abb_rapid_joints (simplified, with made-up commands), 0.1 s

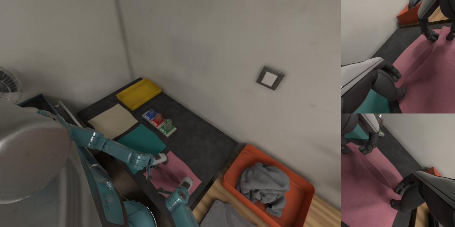R joints 57 34 -97 104 13 -56 76, 425 -88 14, 1 1 -100, 94 34 1, 23, tips 16 31 123, 21 68 125, 4 70 125. L joints 20 23 -59 108 -9 -80 67, 391 86 14, 1 0 -100, -100 -7 -1, 28, tips 15 -28 123, 21 -72 125, 4 -70 124. Torso joints 377. Base. Camera 227 -239 903, 37 53 -76, 83 -56 1
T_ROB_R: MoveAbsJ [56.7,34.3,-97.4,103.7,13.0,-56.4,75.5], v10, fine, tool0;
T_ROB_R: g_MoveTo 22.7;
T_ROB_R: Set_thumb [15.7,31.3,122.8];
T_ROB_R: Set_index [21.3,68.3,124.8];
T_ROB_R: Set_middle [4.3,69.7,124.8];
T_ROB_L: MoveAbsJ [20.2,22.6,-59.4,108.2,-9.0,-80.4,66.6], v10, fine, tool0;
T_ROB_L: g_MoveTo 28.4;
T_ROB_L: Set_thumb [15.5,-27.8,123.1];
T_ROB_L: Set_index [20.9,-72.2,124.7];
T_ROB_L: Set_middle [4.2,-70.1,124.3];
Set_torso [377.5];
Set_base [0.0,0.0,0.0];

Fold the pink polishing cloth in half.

T_ROB_R: MoveAbsJ [56.5,34.2,-97.6,103.3,13.2,-56.2,75.4], v30, fine, tool0;
T_ROB_R: g_MoveTo 14.6;
T_ROB_R: Set_thumb [15.7,36.4,121.8];
T_ROB_R: Set_index [21.2,63.8,124.3];
T_ROB_R: Set_middle [4.3,67.4,124.8];
T_ROB_L: MoveAbsJ [20.2,22.6,-59.5,107.8,-8.7,-80.4,66.5], v40, fine, tool0;
T_ROB_L: g_MoveTo 19.2;
T_ROB_L: Set_thumb [15.5,-32.8,122.1];
T_ROB_L: Set_index [20.9,-65.2,123.7];
T_ROB_L: Set_middle [4.1,-67.8,124.4];
Set_base [0.1,0.0,0.0];
